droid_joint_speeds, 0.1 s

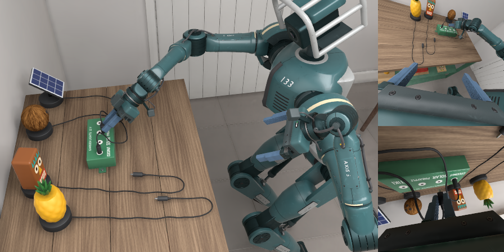R joints 91 12 -87 67 -127 54 -128, 701 13 943, 75 25 -61, -28 96 4, 13. L joints 6 71 66 140 120 -99 -144, 261 292 1092, 66 -44 -61, -40 -89 21, 110. Torso joints 267. Base. Camera 573 1009 1847, -11 -72 -68, -99 15 -1

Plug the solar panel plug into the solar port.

[-0.06, -0.20, -0.01, -0.40, 0.06, -0.16, -0.18, 1.00, 0.00, -0.01, 0.00, 0.00, -0.01, 0.00, -0.01, 0.00, 0.000, 0.000, 0.000, 0.00]
